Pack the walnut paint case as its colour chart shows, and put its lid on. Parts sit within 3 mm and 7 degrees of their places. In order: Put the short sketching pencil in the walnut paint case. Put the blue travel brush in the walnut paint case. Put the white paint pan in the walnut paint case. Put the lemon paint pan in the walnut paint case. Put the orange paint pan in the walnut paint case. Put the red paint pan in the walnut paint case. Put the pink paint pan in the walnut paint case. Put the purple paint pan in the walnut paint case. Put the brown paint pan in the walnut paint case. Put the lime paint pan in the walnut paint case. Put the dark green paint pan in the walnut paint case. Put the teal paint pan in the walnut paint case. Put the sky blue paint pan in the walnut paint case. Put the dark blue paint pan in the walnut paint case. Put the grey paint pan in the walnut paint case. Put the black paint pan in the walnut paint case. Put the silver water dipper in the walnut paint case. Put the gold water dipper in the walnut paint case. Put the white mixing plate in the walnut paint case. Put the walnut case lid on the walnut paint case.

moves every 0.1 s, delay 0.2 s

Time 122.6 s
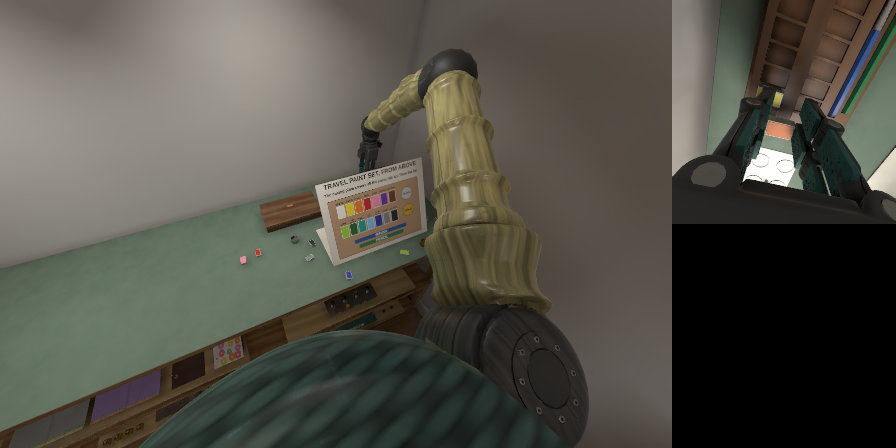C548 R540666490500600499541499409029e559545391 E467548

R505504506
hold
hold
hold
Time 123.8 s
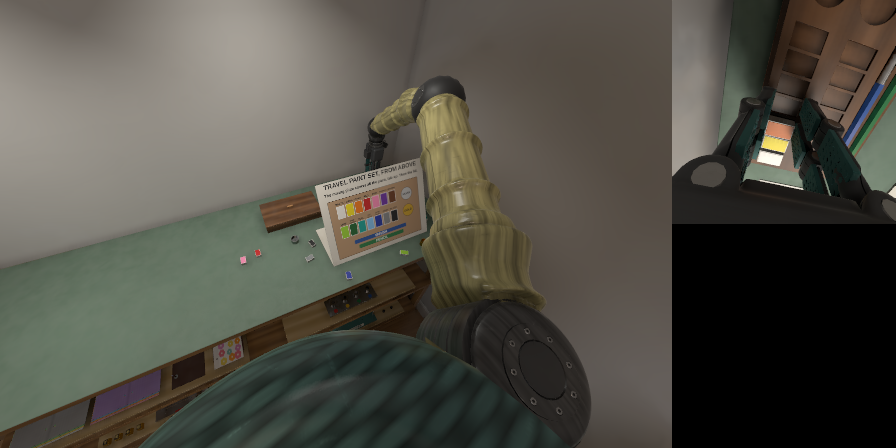C548 R545671496500600500540500408029e559552393 E467548

hold
hold
hold
hold
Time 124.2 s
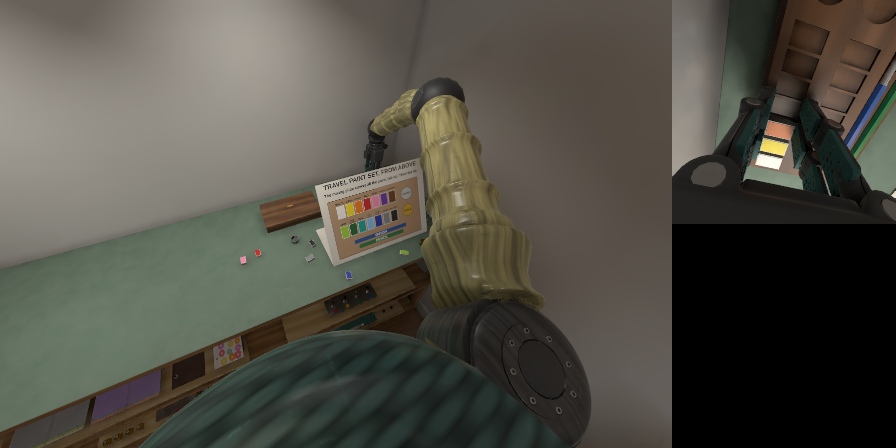C548 R545672496500600500540500408029e559553393 E467548

R499499500500501500510
R499499500500501500506
hold
hold
R500496499
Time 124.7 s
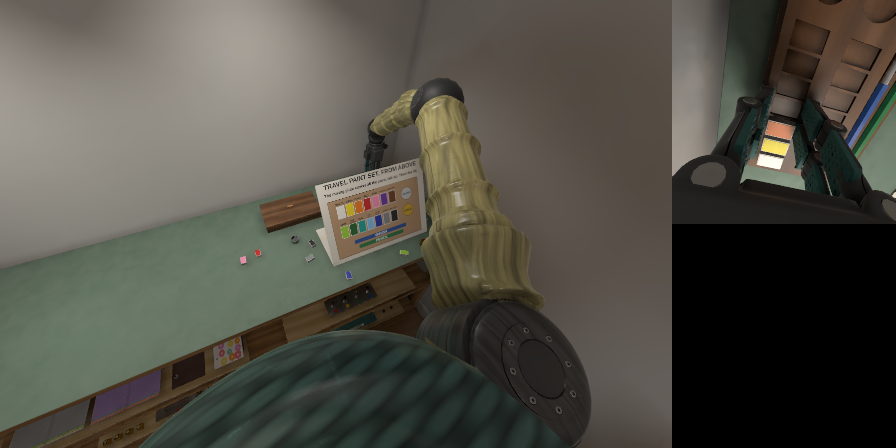C548 R545672496500600500539500408035e559553393 E467548

R500490499
R494484493500500500509
R484479484
R473479473e499462491
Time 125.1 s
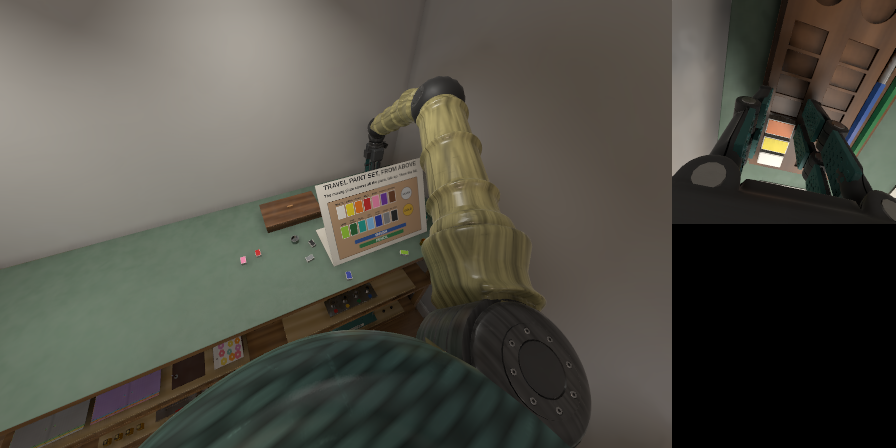C548 R545669495500600500539500408035e559549392 E467548

R463484463e494459489
R457491457500499499500e488461489
R456496456
R456498456
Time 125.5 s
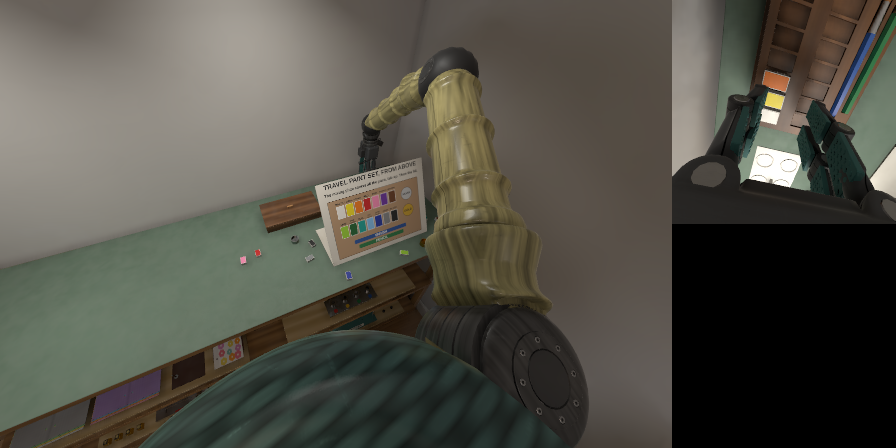C548 R532662483500600501539501408044e556532388 E467548

R456499455
R455499455e476476490
R456499456
R457499457
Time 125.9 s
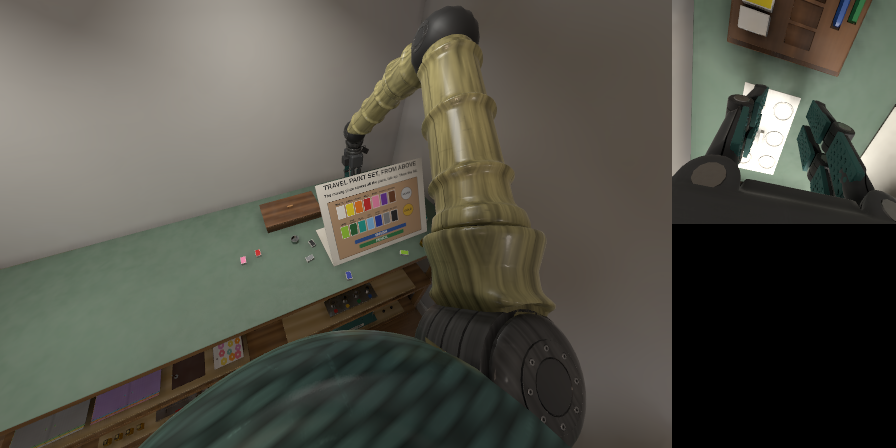C548 R513662464501600501540501408044e546520383 E467548

R457499457
R457499456499499500500e471483489
R456499456
R457499456
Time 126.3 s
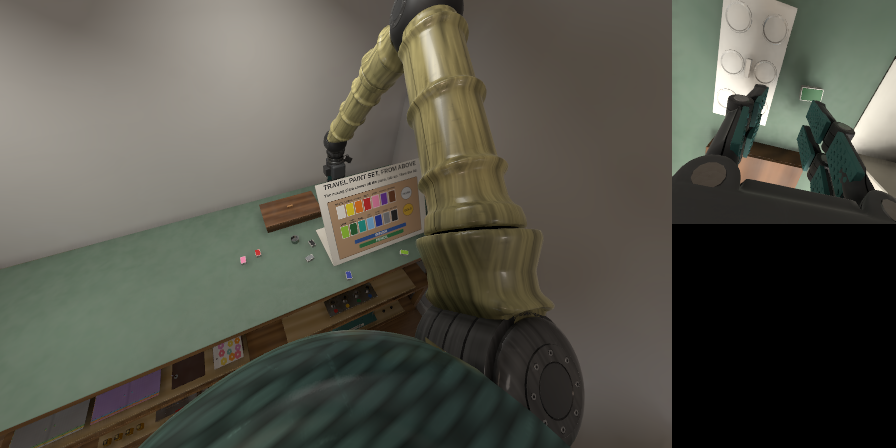C548 R495662445501600501540500408044e532511378 E467548

R456500456
R456500456e466488485
R456499456e466490484
R457499456e464490482
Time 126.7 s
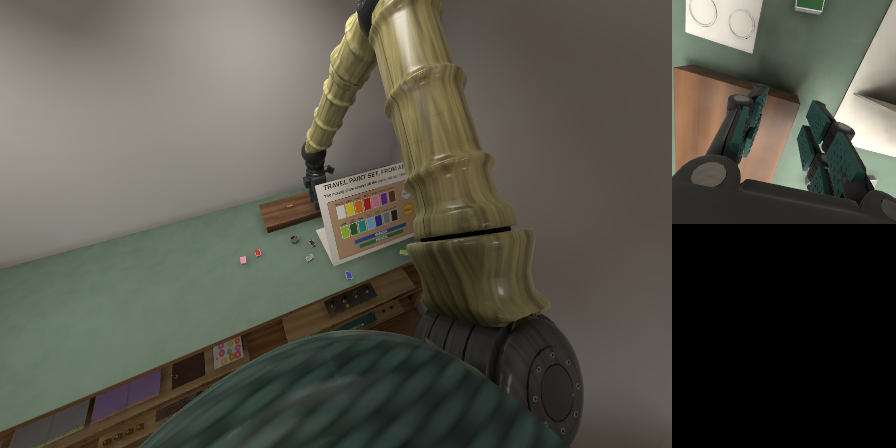C548 R476662427501600500540500409044e516505372 E467548

R457500457500499501500e463491481
R456500456e462493480
R456500456e462495479
R458502457e462497478
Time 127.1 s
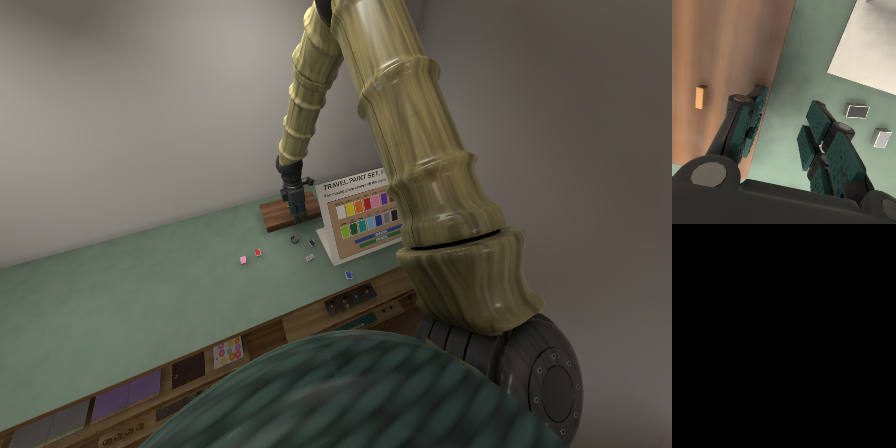C548 R457662408500600501541501409044e499501363 E467548

R457505457e462500478
R460508459e463504479
R465512465e467508483
R474515474e474511489
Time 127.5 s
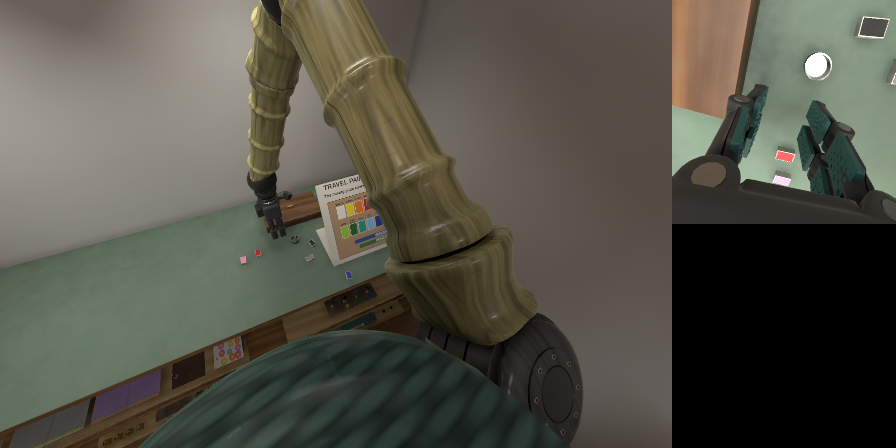C548 R438664389500600501541500409044e482500353 E467548

R485516485e482512496
R494513493e490510501
hold
hold
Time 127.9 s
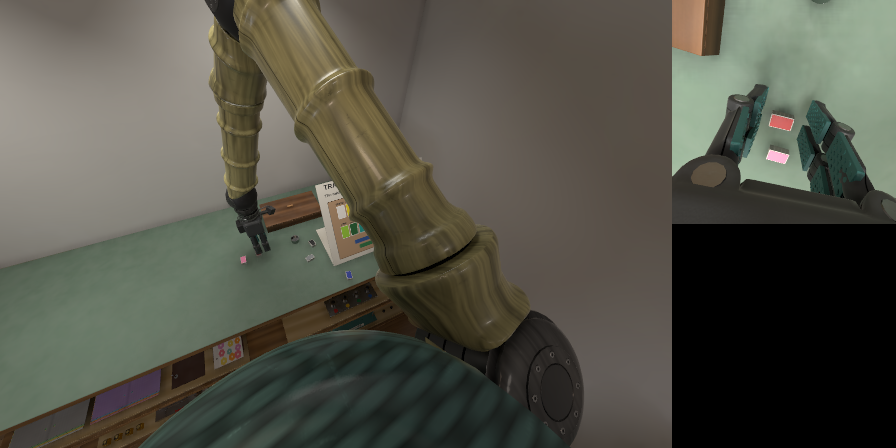C548 R429670380500600500541500409044e473504350 E467548

R500499500
hold
R499504500500499500500
R499512499
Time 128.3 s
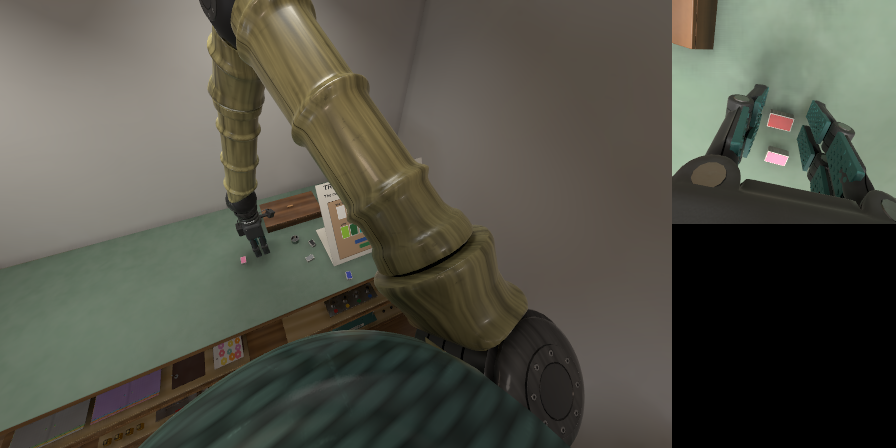C548 R429671380500600500541500409044e473505350 E467548

R500514499500499500500
R500508500
R500502500
hold
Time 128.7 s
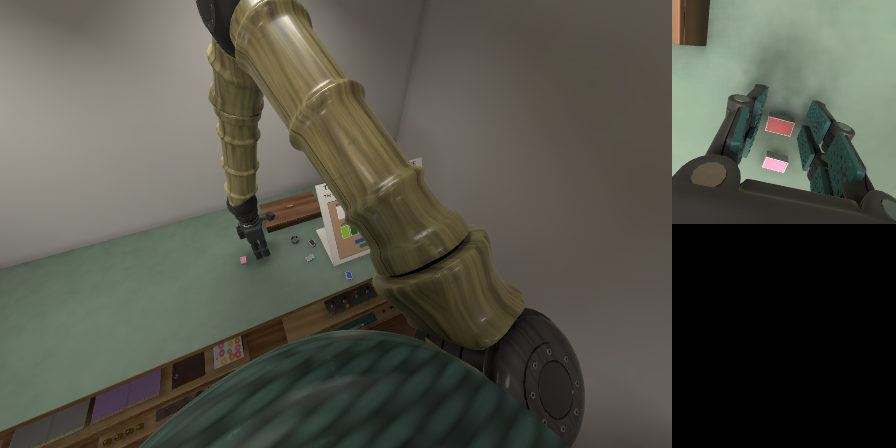C548 R429675379500600500543500409044e471508351 E467548

R500500500500500500479
hold
hold
hold
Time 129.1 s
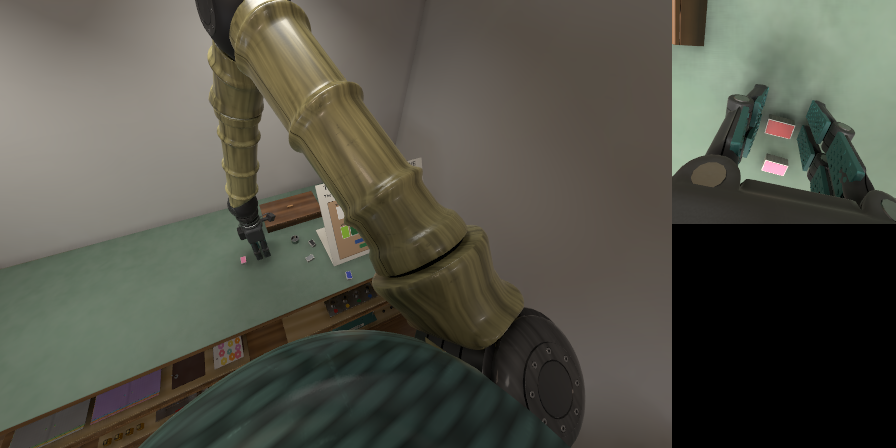C548 R429675380500600500543500410036e471508352 E467548

hold
R500500499500500499492
hold
hold
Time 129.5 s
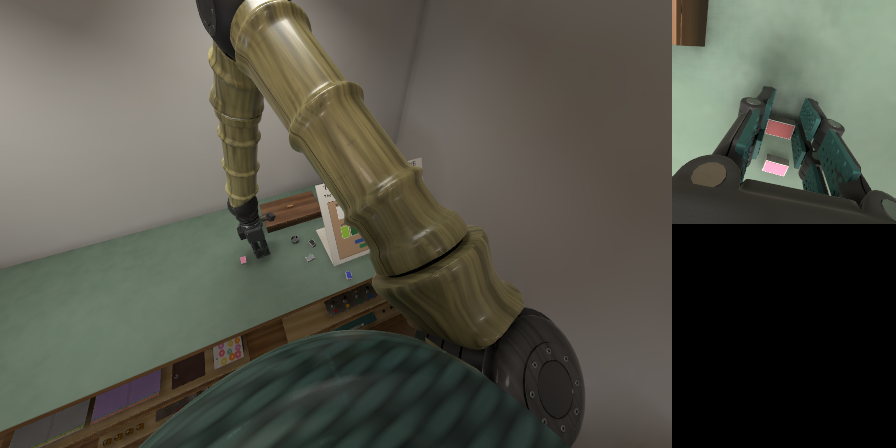C548 R428675379500600500543500410029e471508351 E467548

hold
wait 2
R501500500
hold
hold
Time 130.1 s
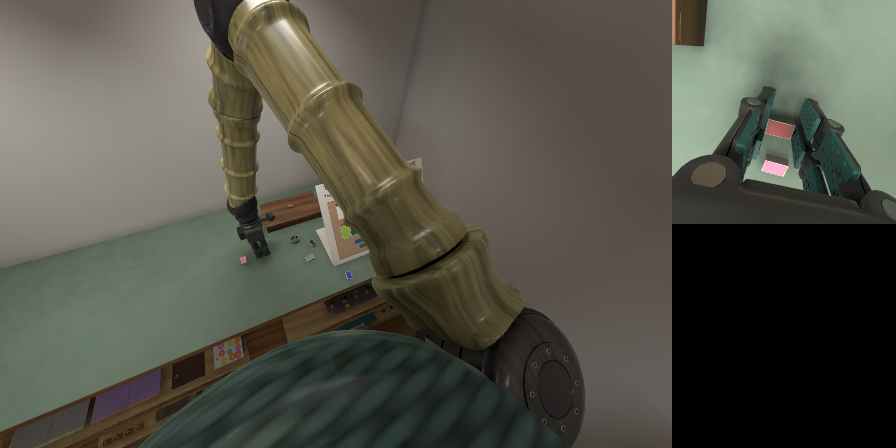C548 R429675379500600500543500410029e471508351 E467548

hold
R500495500
R500489501
R505478506
R513470513
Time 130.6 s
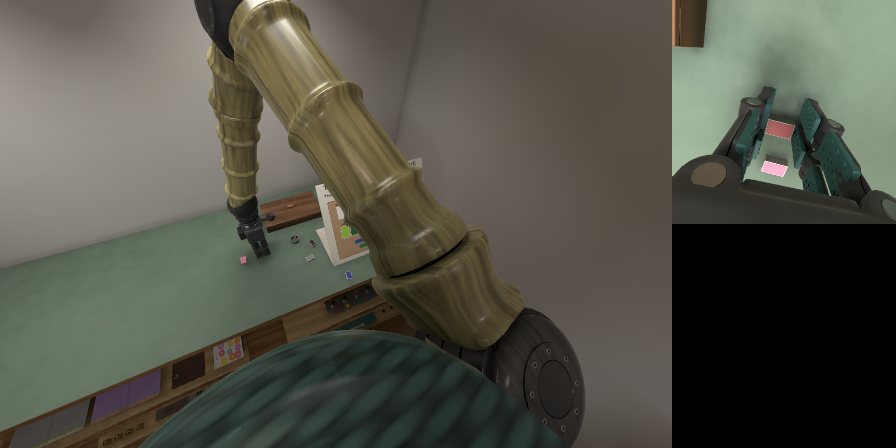C548 R429674379501600500543500410029e471507351 E467548

R526472525e538481512
R536479535
R541488540
R542494541500500500500
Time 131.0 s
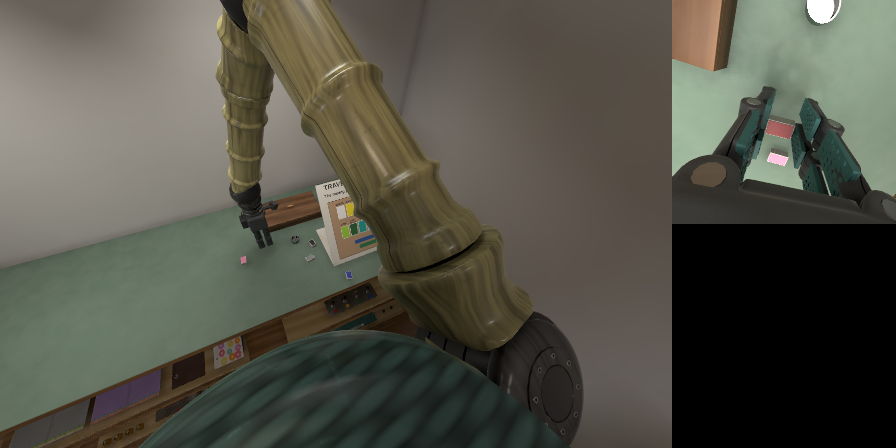C548 R437663388500600500543500410029e485499355 E467548

R542498541e539504524
R542499541
R543500542
R543501542500501500500
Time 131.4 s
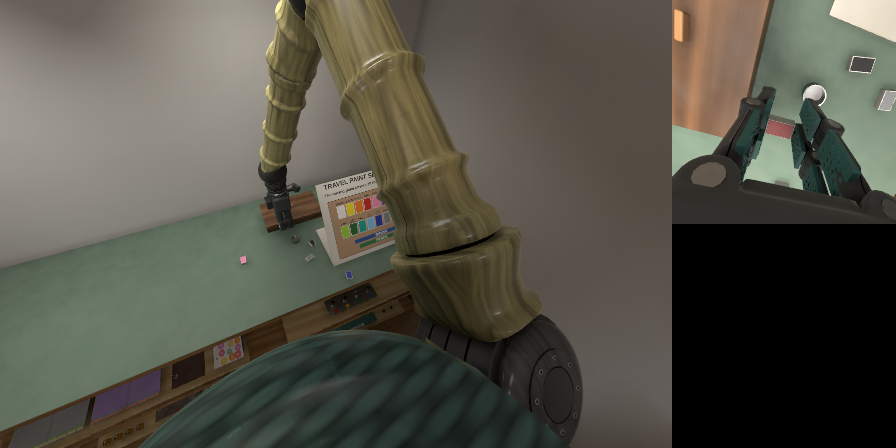C548 R455660405500600500542500409029e503500365 E467548

R542500542e539510519
R542500541e538510517
R542499541e537511515
R542499541e536512514
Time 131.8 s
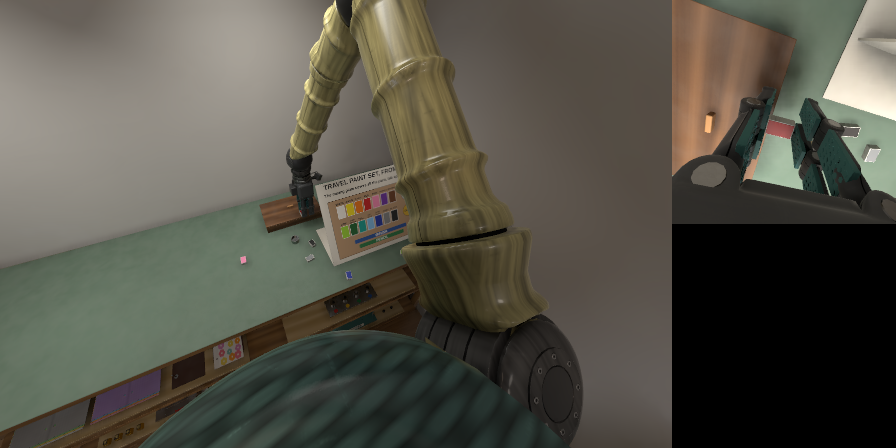C548 R473661423500600499542500409029e520504373 E467548

R542500541e534514513
R542500542501501500500e533515512
R542500542e532517511
R543500542e531518511
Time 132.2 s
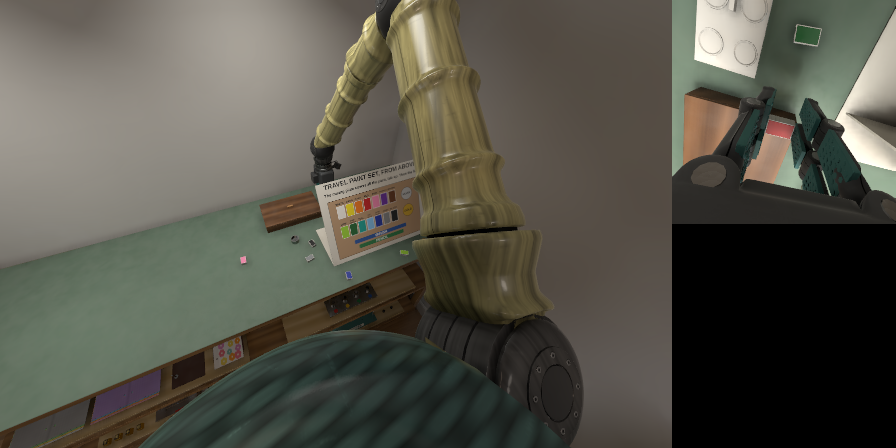C548 R492660441500600499542500409029e535510379 E467548

R542500541e529519510
R542499541e528521510
R542500541e524522509
R542500541e523524509
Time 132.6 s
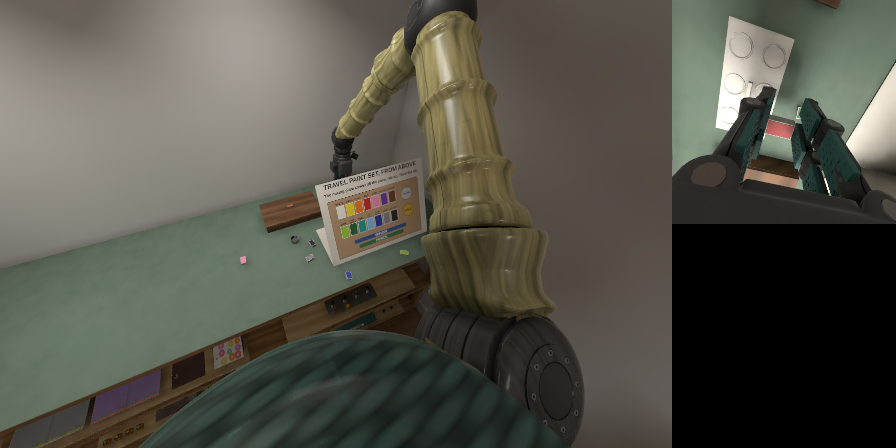C548 R510660459500600500541500409029e549519383 E467548

R541500541e520526509
R541500541501501500500e520529509
R541502541e516533510
R541505540e511537511
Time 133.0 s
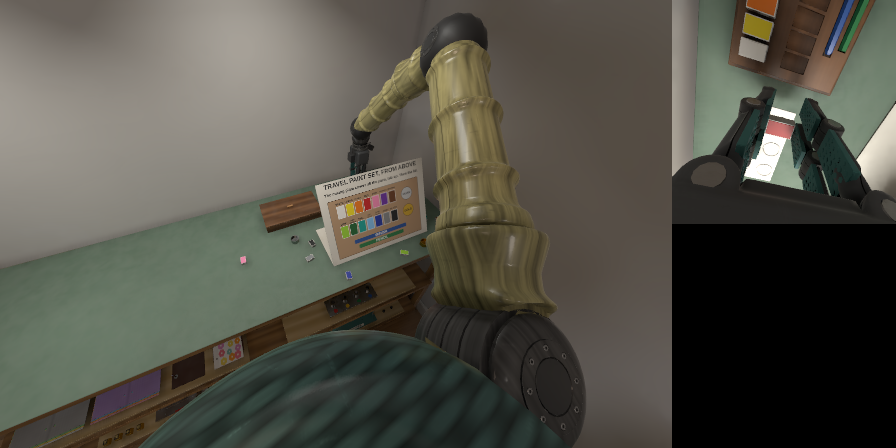C548 R529661477500600499541500409029e558531387 E467548

R537508536e506538511
R530510529e505535508
R520511519501500499500
R510511511
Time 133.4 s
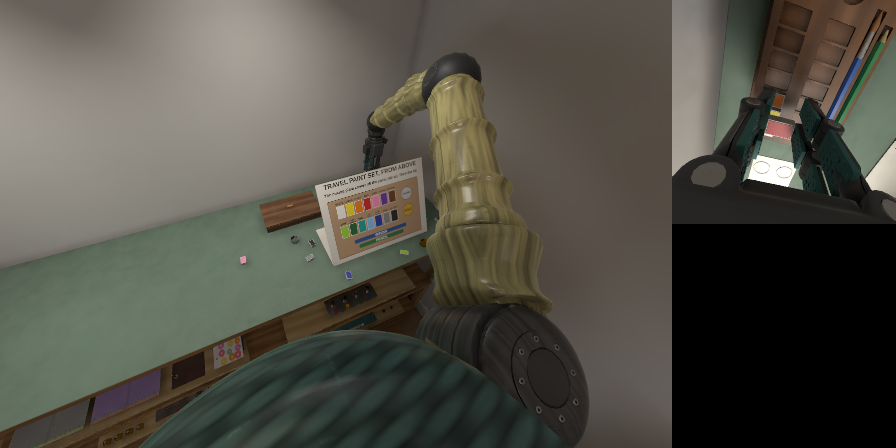C548 R546663494499600499540499408029e562547391 E467548

R503507505
hold
hold
hold
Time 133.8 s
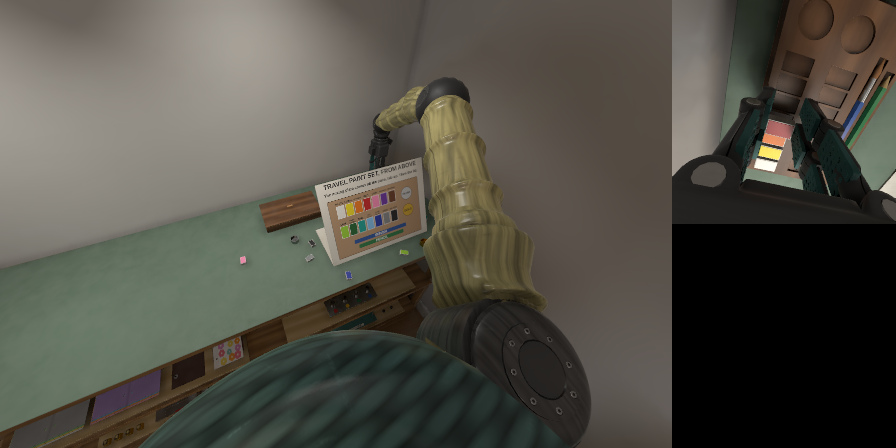C548 R550667498500600500540500408029e561553392 E467548

hold
hold
R498499499
R498498499
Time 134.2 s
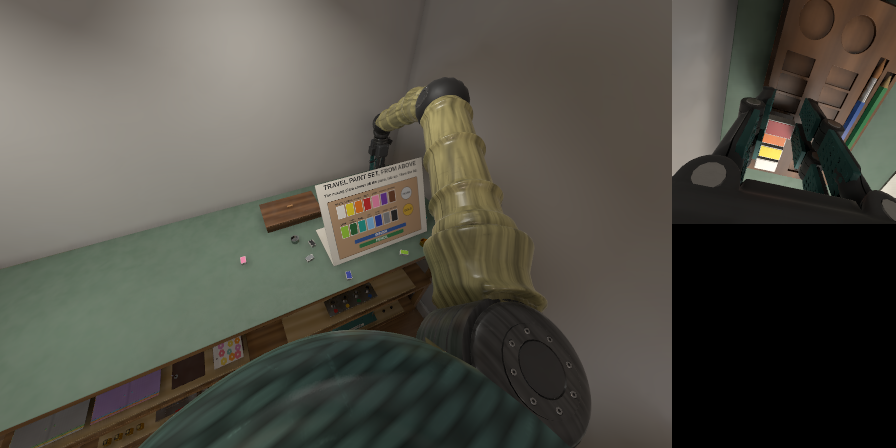C548 R550667498500600500540500408029e561553392 E467548

hold
hold
hold
R499503499
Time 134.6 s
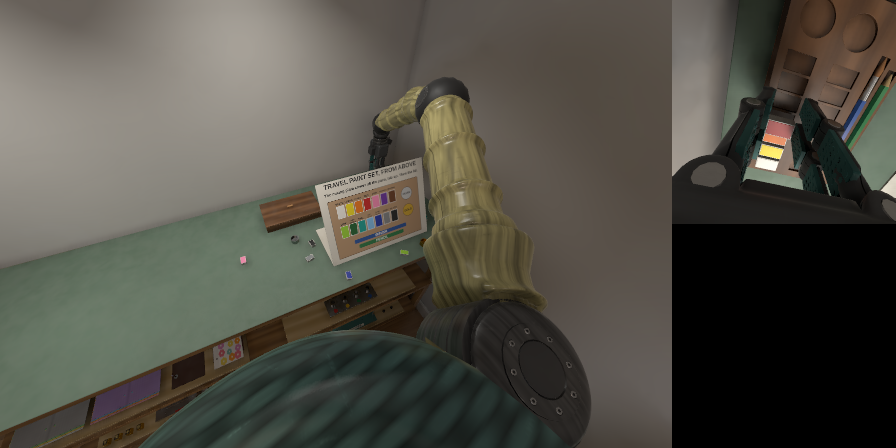C548 R550667498500600500540500408029e561553392 E467548

R499507499
R499508499
R500506499
R500504499
R500503499
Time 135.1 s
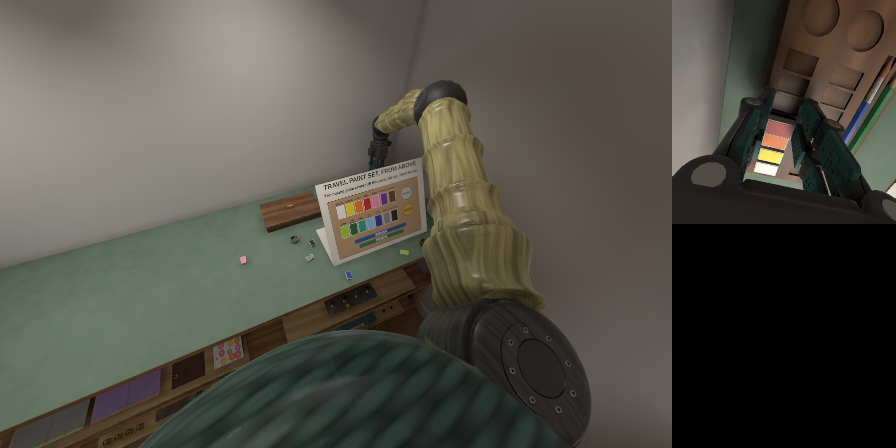C548 R550670498500600500540500408029e561555393 E467548

hold
hold
R499498500
R499495499500501500500
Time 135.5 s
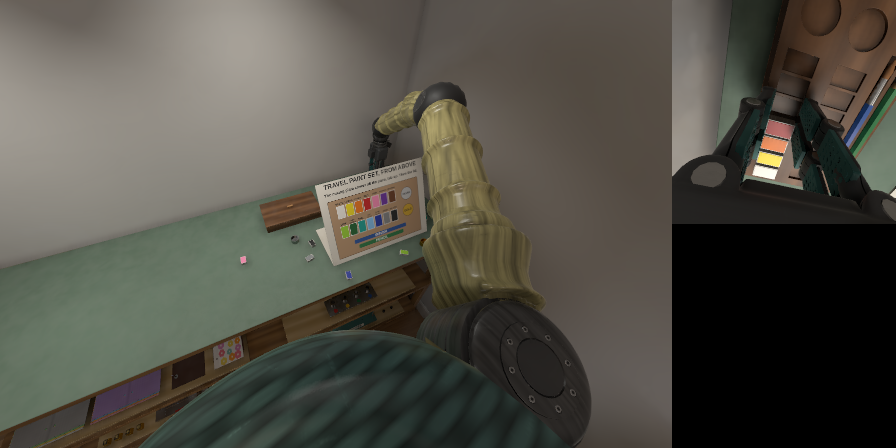C548 R550671498500600500540500408029e561555393 E467548

hold
hold
R500501500
R500502500
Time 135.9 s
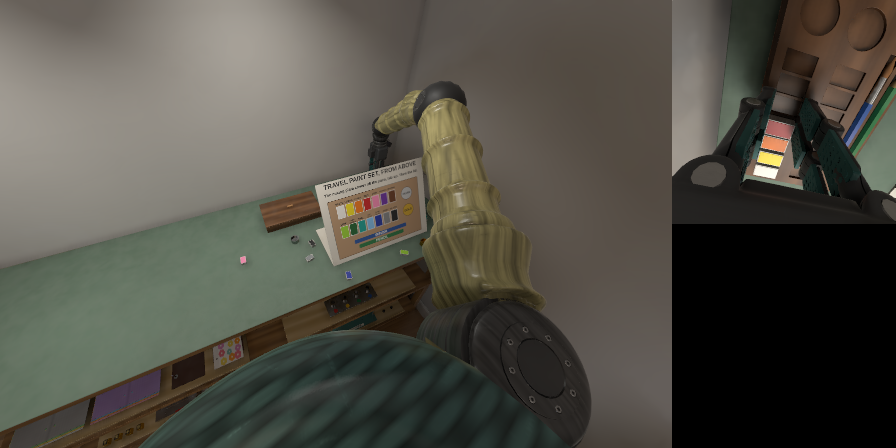C548 R550670498500600500539500408029e561555393 E467548

R500503499
hold
hold
R500500499
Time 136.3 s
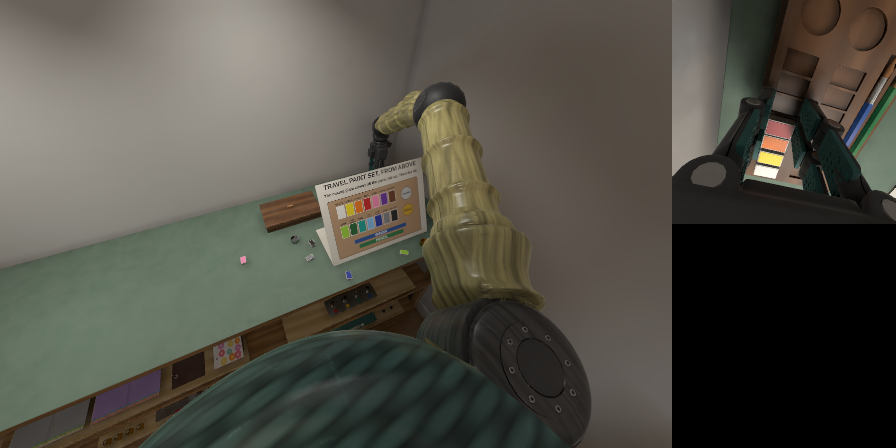C548 R550671498500600500539500408029e561555393 E467548

R499498499
hold
R499498500
R499500499
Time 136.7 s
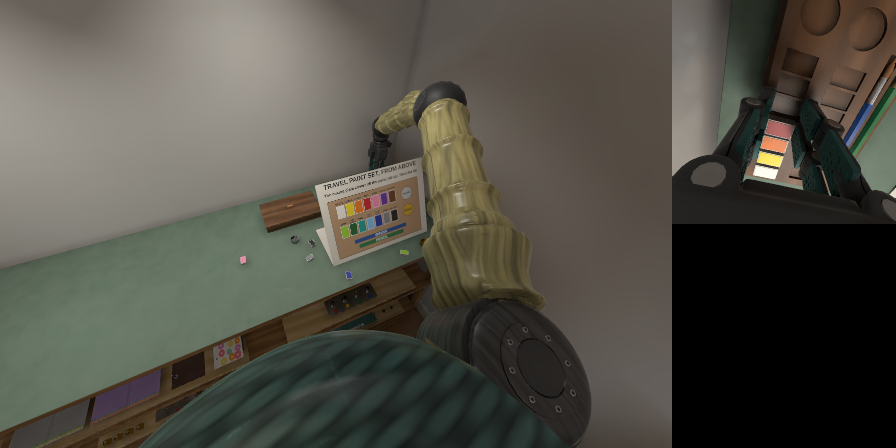C548 R550671498500600500539500408029e560555393 E467548

R500502499
R500503499
hold
hold
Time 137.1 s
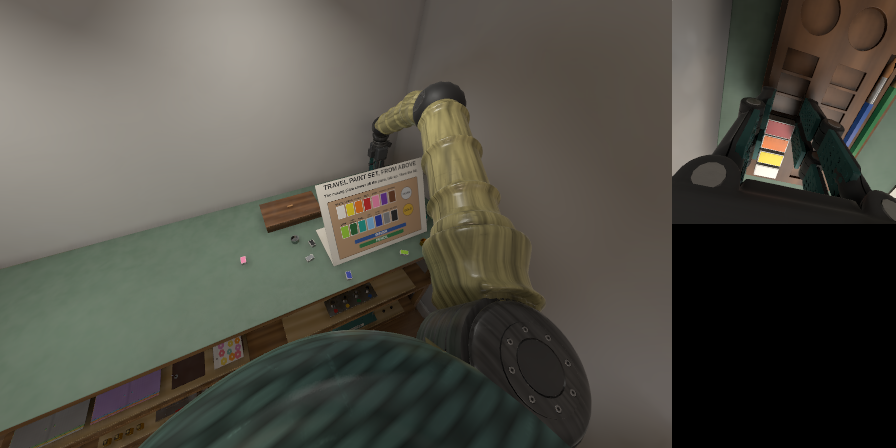C548 R550671498500600500539500408029e561555393 E467548

R500500499
R500498499
hold
R499498500
R499500500
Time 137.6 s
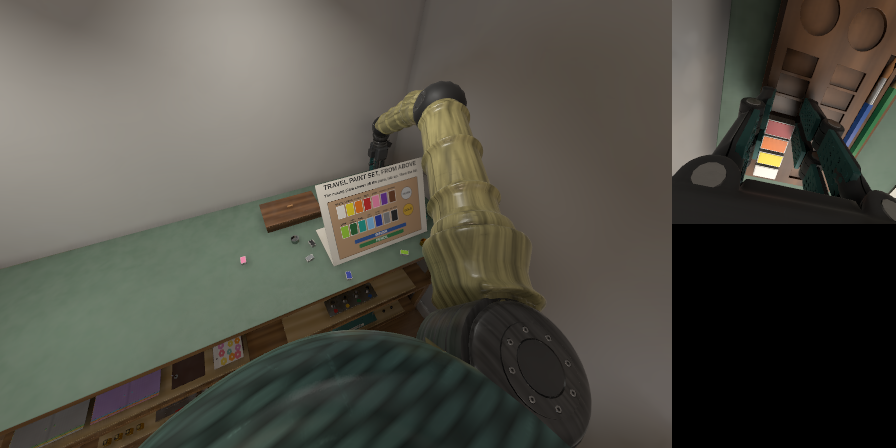C548 R550670498500600500539500408029e561555393 E467548

R499502499
R500503499
hold
hold
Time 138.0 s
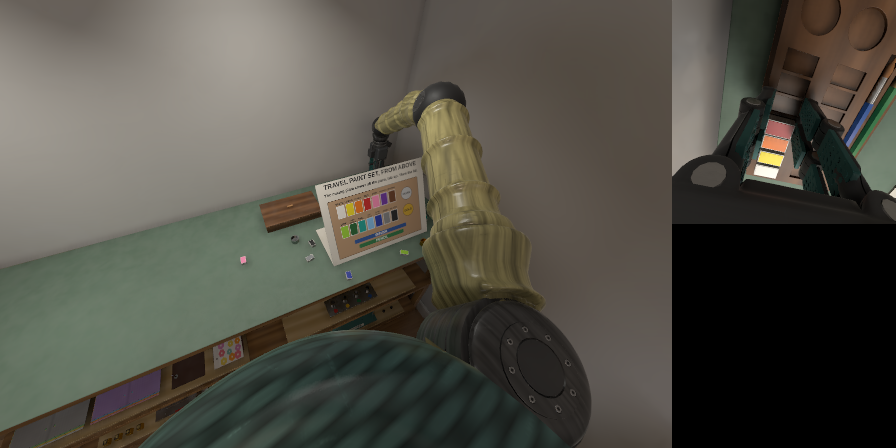C548 R550671498500600500539500408029e560555393 E467548

R499500499
R499497500
hold
hold
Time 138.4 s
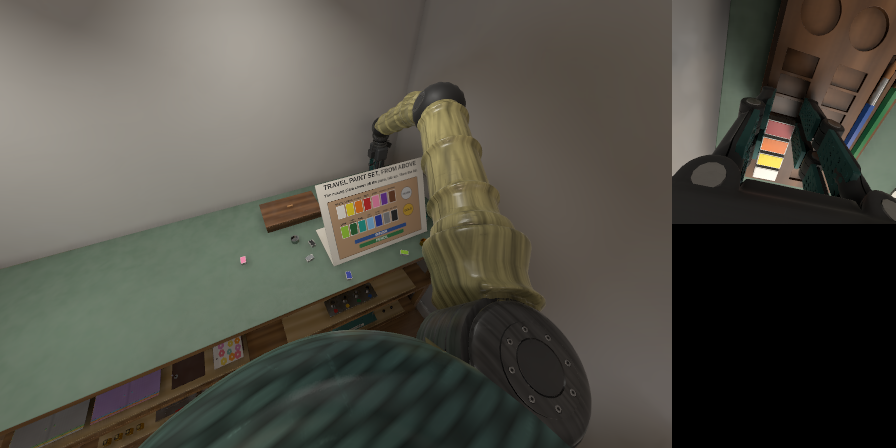C548 R550671498500600500540500408029e560555393 E467548

R500501499
R500503499
hold
R499503499
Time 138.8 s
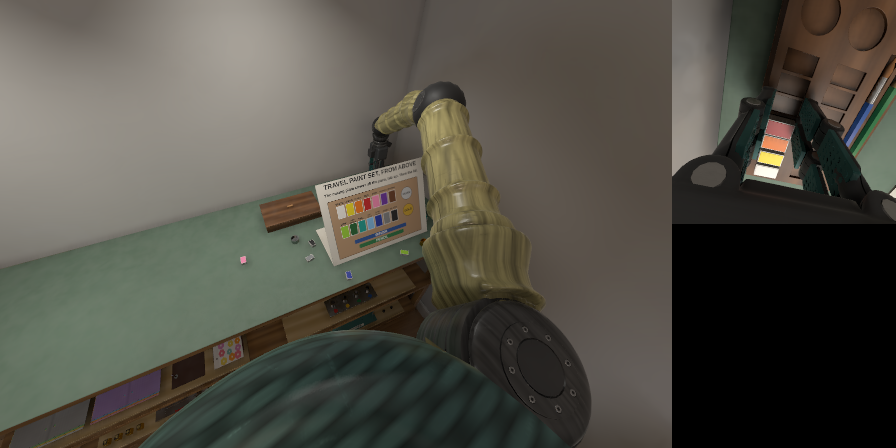C548 R550671498500600500539500408029e560555393 E467548

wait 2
R500500499
R500498499
hold
R499498500
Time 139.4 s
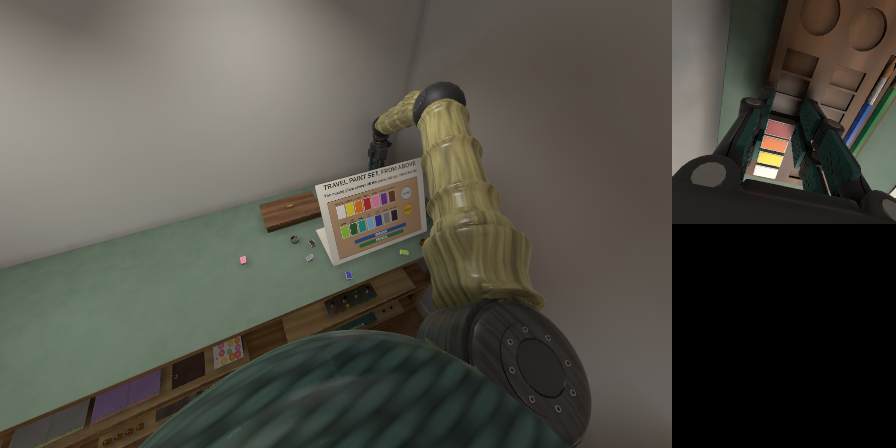C548 R550671498500600500539500408029e560555393 E467548

R499500500
R499502499
R500503499
hold
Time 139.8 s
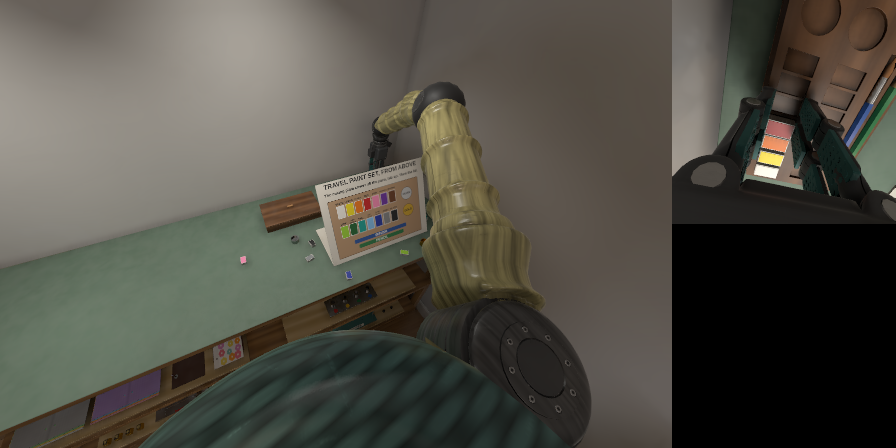C548 R550671498500600500539500408029e560555393 E467548

hold
R500500499
R500498499
hold
R500498499
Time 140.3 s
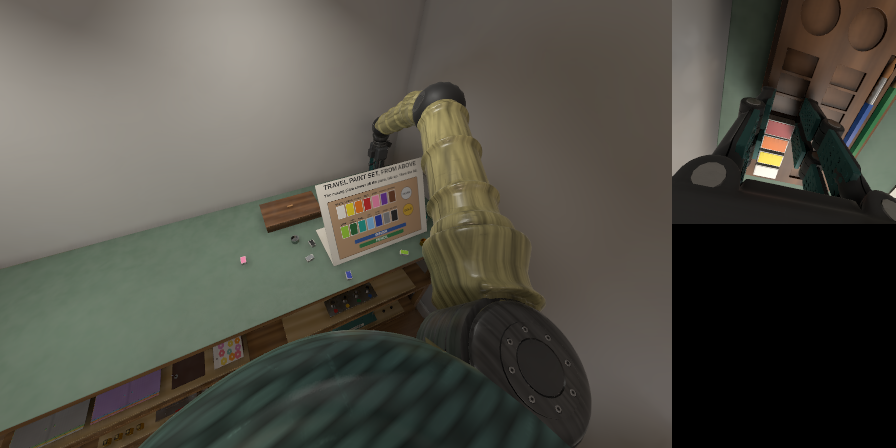C548 R550671498500600500539500408029e560555393 E467548

R500500499
R500502499
R499502500
R499501500
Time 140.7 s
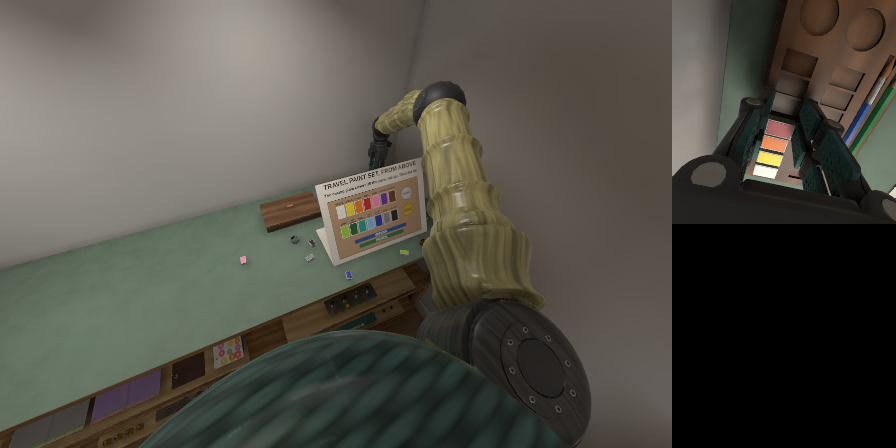C548 R550671498500600500539500408029e560555393 E467548

hold
R500500499
hold
hold
R500500499500500500510
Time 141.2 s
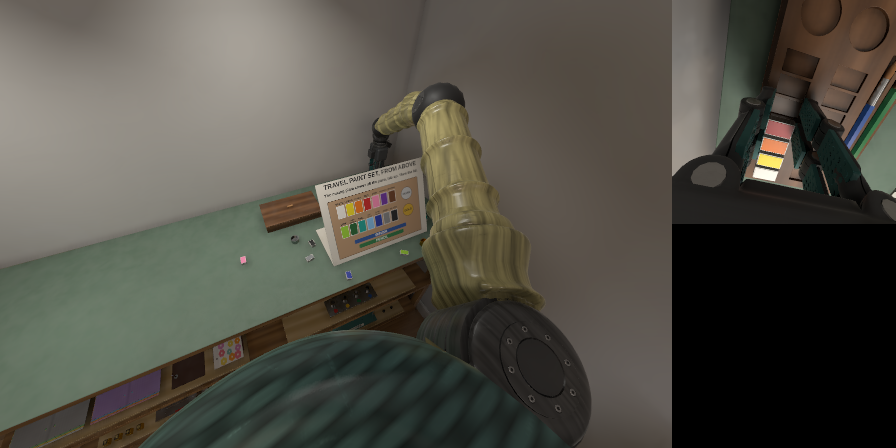C548 R550671498500600500539500408029e560555393 E467548

R500500499500500500506
hold
hold
R499495499
R499490499
